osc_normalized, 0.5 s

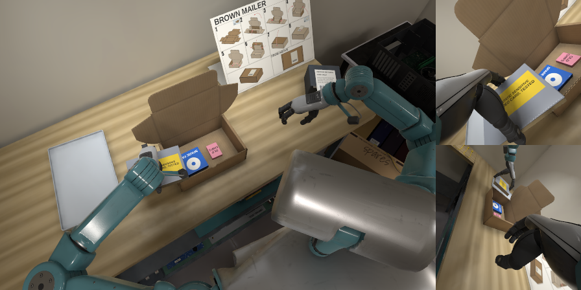R 473 -222 153, 12 8 -99, 44 89 12, 43, tips 15 18 124, 21 76 125, 4 75 125. L 501 229 121, 0 0 -100, -100 6 0, 96, tips 5 17 120, 22 -110 121, 4 -109 123. Base. Camera 90 194 913, 46 -18 -87, -40 -92 -1

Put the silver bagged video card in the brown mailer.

[0.000, 0.000, 0.000, 0.000, 0.000, 0.000, 0.11, 0.000, 0.000, 0.000, 0.000, 0.000, 0.000, 0.000, 0.000, 0.000, -0.045, -0.730, 0.010, 0.005, -0.002, 0.037, -1.00, 0.000, 0.000, 0.000, 0.000, 0.000, 0.000, 0.000, 0.000, 0.000, 0.000, 0.000, 0.000]
